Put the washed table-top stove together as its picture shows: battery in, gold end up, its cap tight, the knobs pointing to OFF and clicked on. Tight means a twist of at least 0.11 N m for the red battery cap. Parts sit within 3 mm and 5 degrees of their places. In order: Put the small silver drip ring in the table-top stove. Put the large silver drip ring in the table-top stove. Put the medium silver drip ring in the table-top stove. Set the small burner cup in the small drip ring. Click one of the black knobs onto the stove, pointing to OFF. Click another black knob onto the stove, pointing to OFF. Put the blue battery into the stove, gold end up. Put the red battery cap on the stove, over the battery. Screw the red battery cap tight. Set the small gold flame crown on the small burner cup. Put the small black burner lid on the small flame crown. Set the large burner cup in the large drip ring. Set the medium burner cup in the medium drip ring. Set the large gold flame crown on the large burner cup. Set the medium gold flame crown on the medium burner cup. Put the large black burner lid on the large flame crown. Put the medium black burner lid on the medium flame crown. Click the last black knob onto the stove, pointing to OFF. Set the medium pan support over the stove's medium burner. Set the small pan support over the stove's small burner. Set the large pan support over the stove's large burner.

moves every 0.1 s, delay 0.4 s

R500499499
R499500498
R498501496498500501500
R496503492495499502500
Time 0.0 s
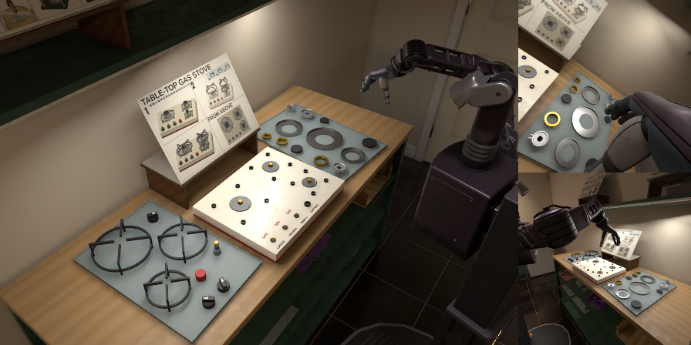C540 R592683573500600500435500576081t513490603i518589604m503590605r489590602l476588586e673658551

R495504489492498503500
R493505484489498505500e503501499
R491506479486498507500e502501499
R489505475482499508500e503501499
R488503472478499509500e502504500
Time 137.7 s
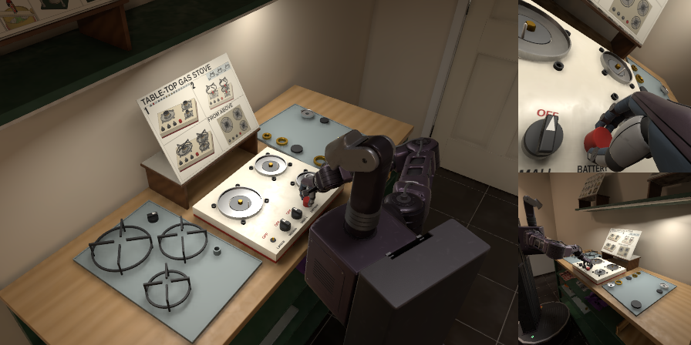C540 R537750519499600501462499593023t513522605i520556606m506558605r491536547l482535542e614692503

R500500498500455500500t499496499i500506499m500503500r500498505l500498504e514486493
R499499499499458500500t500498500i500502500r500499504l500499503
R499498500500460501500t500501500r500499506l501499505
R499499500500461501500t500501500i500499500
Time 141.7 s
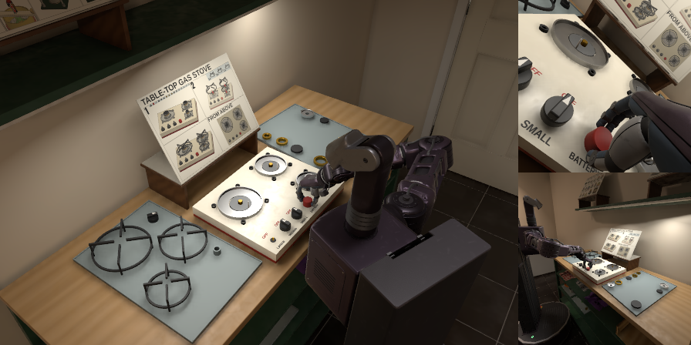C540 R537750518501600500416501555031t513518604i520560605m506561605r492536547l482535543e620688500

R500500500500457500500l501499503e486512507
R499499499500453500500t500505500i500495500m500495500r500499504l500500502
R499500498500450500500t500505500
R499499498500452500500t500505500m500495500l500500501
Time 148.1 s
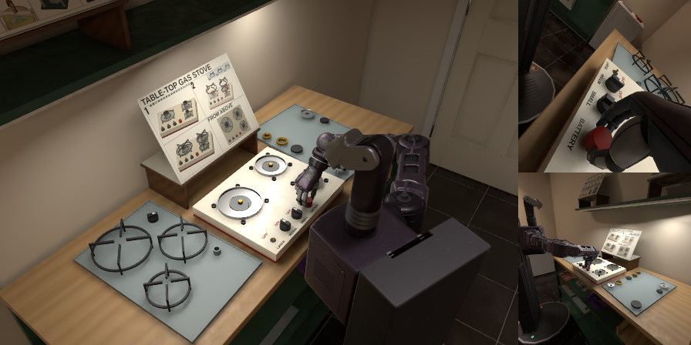C540 R538751519500600500432500426024t513521604i520558605m505557605r492534554l482533548e607691506

R500499499500538500500t503525491i498489497m499487495r500500498l500500498
R499499499500539501500r500500498e523493489
R499499499501540501500r500501498l500500498
R499499499501539501500
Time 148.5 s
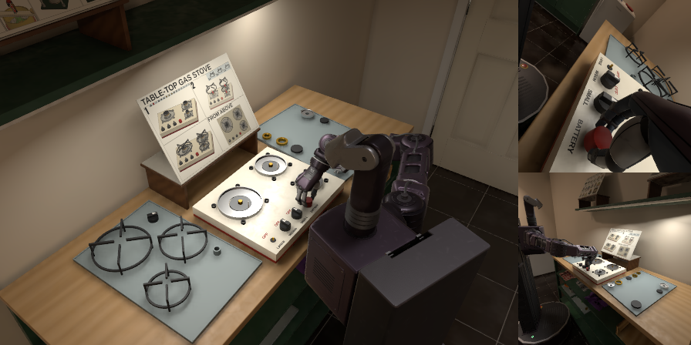C540 R538751519501600501419501442023t512521604i520557605m505557605r492534551l482534546e610690505

R499499499500538501500
R499499499500539500500
R499499499500539500500r500501499l500501499
R498499499500539501500
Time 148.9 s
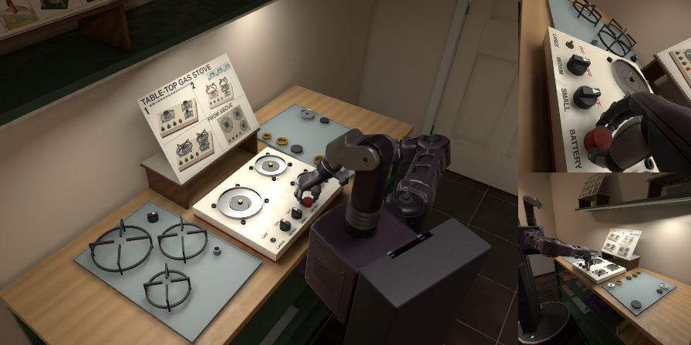C540 R538751519501600501400501496023t513522604i520557605m504557605r492534548l482534544e619687501

R498499500501539501500e490506506
R499499500501539500500
R499499500501539500500
R499499500500532500500
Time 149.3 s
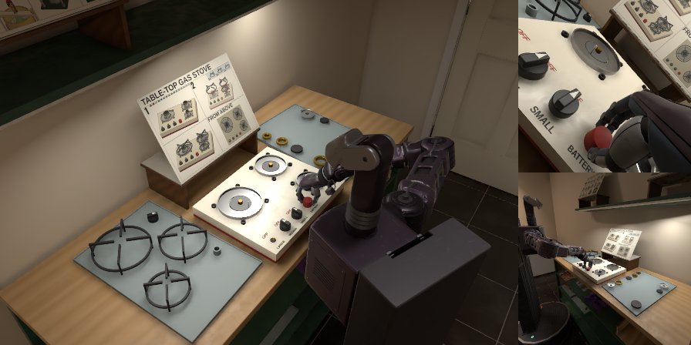C540 R538751519501600500415501552023t513522604i520557605m504557605r492535548l482535543e622688499

R499498500500516500500
hold
hold
R499499500500499499500t502520493i499491497m500490496
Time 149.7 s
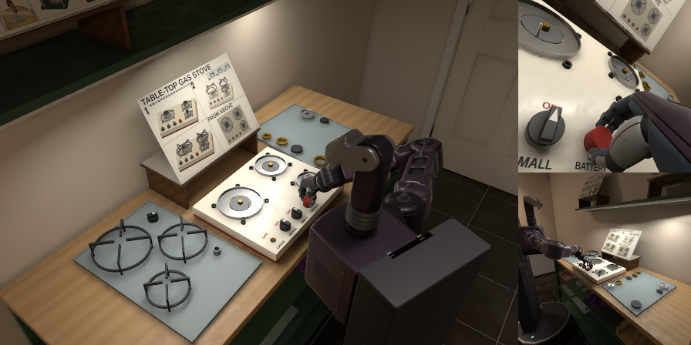C540 R537751519500600501456500590023t512522604i520557605m504557605r492536547l482535543e615691502

R499499500500493499500t501508498i499497499m500496499
R499499500500475500500t500499500i500501500m500501500
R500499499500457500500t500497500i500503500m500503500e526489487
R500499498500452499500t500496500i500505500m500506500
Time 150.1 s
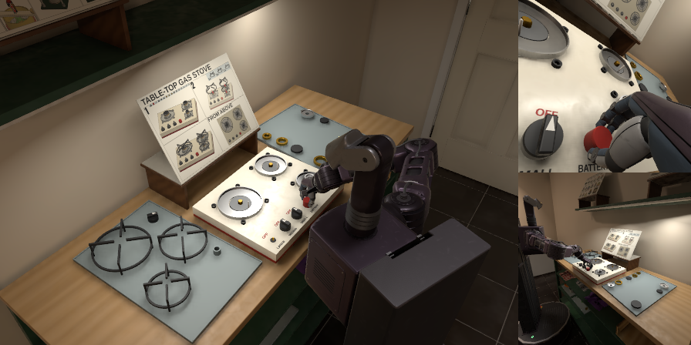C540 R537751519500600500463500593023t512522604i520557605m504557605r492536547l482535543e613692504

R500500498500455500500t499495500i500507500m501506500r500498502l500499501e513484494
R500500499499458500500t500497500i500503500r500499505l501498505
R500499500499462500500m501501500r500498505l500499503
R500500500500463500500r500500503l501498503
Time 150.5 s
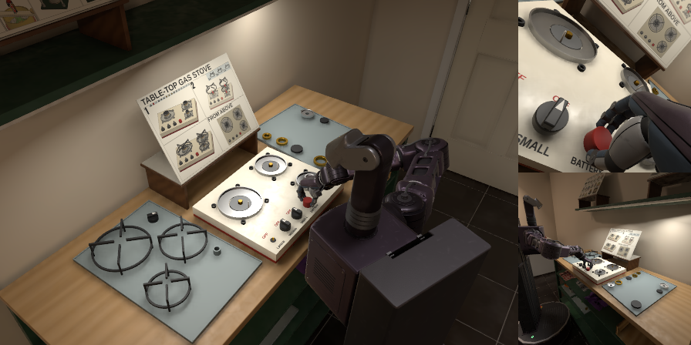C540 R537750519501600500427501568028t513519604i520559605m504559605r492536547l482535543e619690501

R500500500500461500500r500500502l500499504
R500500499500457500500r500500502
R499499498499454500500t500505500i500496500m500495500r500500503
R499499499499450500500
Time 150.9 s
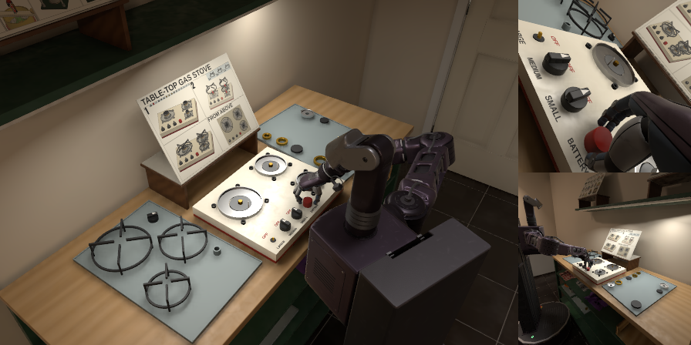C540 R538750519501600500401501514036t513515604i520563605m505564606r492534552l482534546e621685500

R499500499500453500500m500495500
R499500499500472500500t500504500i500496500m500494499
Rt500499500m500499499
R501499498500505500500i500496501
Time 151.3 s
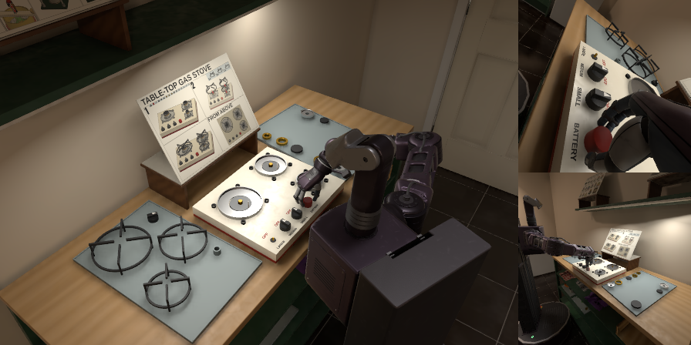C540 R538750519501600501413501450032t513517604i520561605m505561606r492534554l482532550e614687503

Rt499503499i499500500m500498499
Rt500506499i500500499m500496499r500500498l500501498
Ri500499499l501500498
Rr500500497
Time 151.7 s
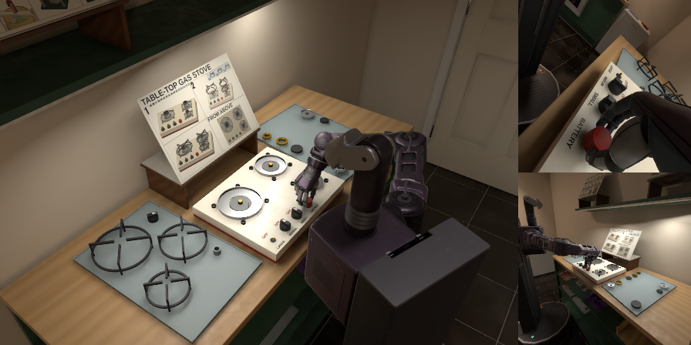C540 R537750519500600500435500424027t513519605i520558605m505558605r492534555l482532550e605689507

R499499499501499500500t500502500i500499500m500498500r500500499
R499499499500497500500t500499500i499500500m500499500r500500501l499500501
R500499499500496500500t500507499i499497500m500497499r500500502l500500502
R500500499500496500500t501518495i499493498m500492497r499500500l500501500
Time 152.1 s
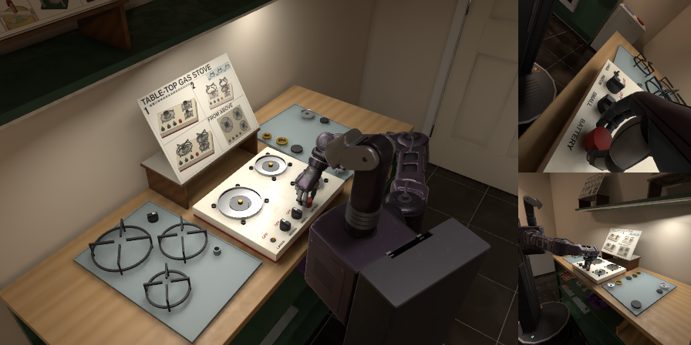C540 R538750519500600500432500427026t513520604i520558605m505558605r492534553l482533548e607689506

Rt502526491i499488497m500488495r500500498l501501498
R499499499500501500500t501522493i499490497m500489496
R499499498500510500500t500517495i499492498m500491497r500500498l501500498
R499499498500524500500r500500498l500500498
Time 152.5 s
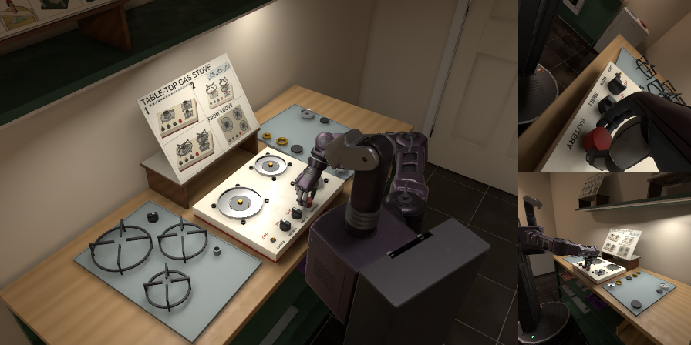C540 R538750519500600500435500424026t513520604i519558605m505558605r492534554l482533549e606689507

R499499498501535500500r500500498
R499499499501539500500r500500498l500500498e526491489
R499499499500538501500t502520494i499492498m500490497r500500498
R499499499500538501500t502522493i499490498m500489496l500501498
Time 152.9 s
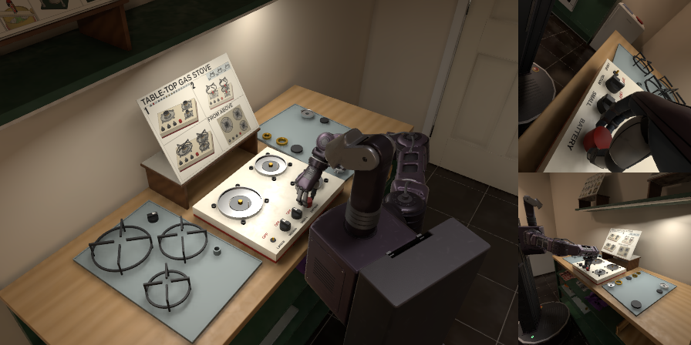C540 R538750519500600500428500431024t513521604i520557605m505558605r492534552l483533547e607689506

R499499499500538500500t503525491i499489497m500488495r500501498
R499499499499538500500
R499499499499538500500m499487495l500501499
R499499499500538500500r499501499
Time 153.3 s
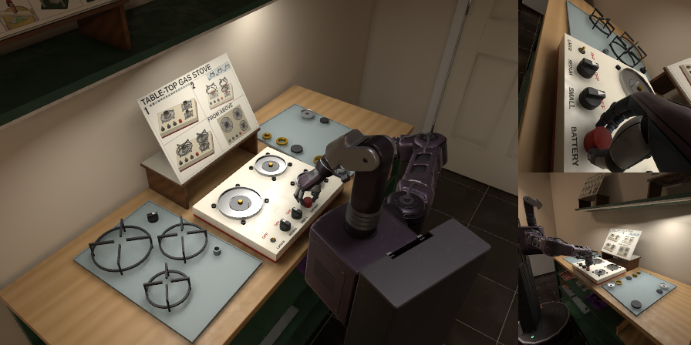C540 R538751519500600501402501481023t512521604i520557605m505558605r492534549l482533545e617687502

R499499499501539501500
R498499500501539501500
R499499500500539500500
R499499500500540500500e478507511
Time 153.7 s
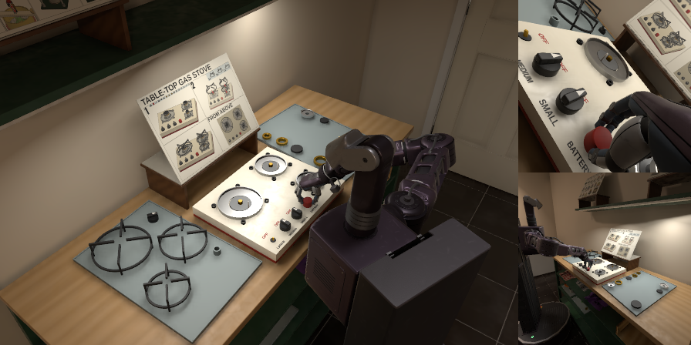C540 R538751519501600500407501537023t512522604i521556605m505558605r492535548l482535543e622685499

R499499501501534500500
R499498500501518499500t505524492r500501500
R499498500500506499500
hold
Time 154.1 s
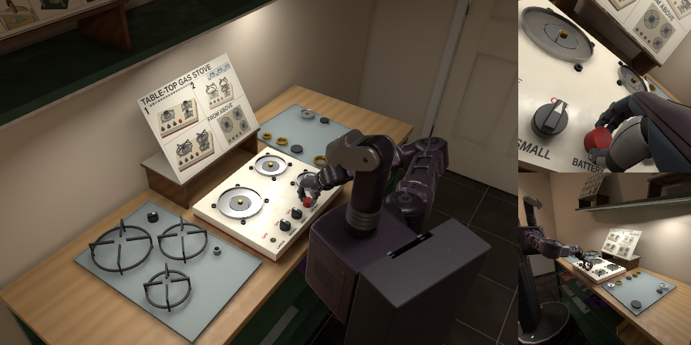C540 R537751519500600500443500582023t512522604i521556605m505558605r491535547l482535543e618689501

hold
R499499500500498499500t503515496i498494498m500492497
R499499500500493499500t500503500i500499500m500499500
R499499499500475499500t500498500i500502500m500502500
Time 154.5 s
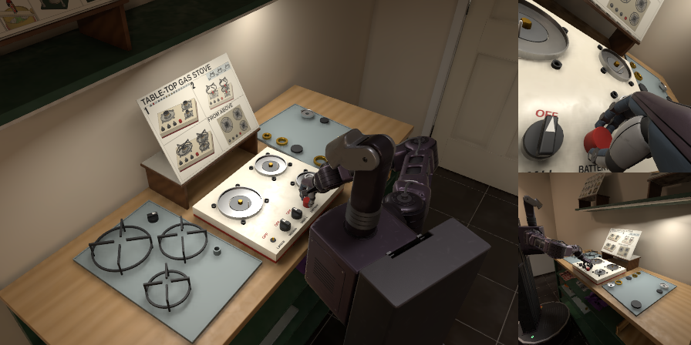C540 R537751519499600500464500593023t512521604i521556605m505558605r491536547l482535543e612691504

R500499499500457499500t499497500i501504500m500504500
R501500499500453500500t500495499i500506500m500506500r500499501l500499501e521487489
R501500499500455500500i500505500m500506500r500500503l500500502
R501500499500459500500t500497500i499503500m501502500r500499503l500499503
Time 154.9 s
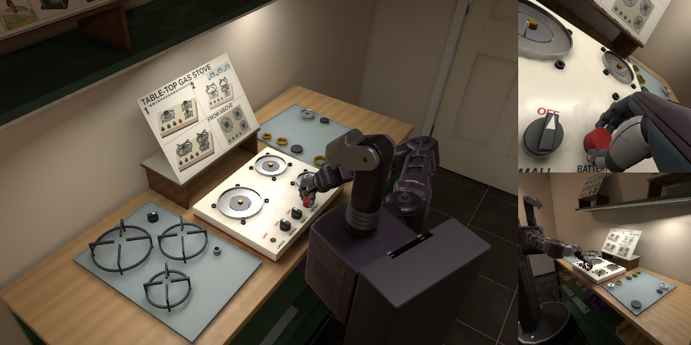C540 R537751519500600500455500589025t512520605i520556605m504558605r491536547l482535543e613691503

R500500500500462500500t500499500r500498504l501498503e498489502
R500499501500464500500t500501500r500499505l501498504
R500499501500462500500t500501500r500499504l500500503
R500500499500457500500r500500504l500500503e486515507
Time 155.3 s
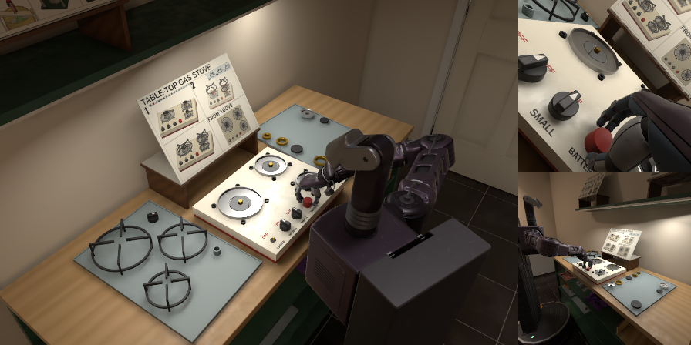C540 R537751518501600500409501541035t512515604i521562605m504564605r491535549l481535544e621686500

R499500498500453500500t500505500i500496500m500495500
R499499499500450500500
R499499499500452500500i500496500m500495500
R500500498499472500500t500504500i500496500m500495500
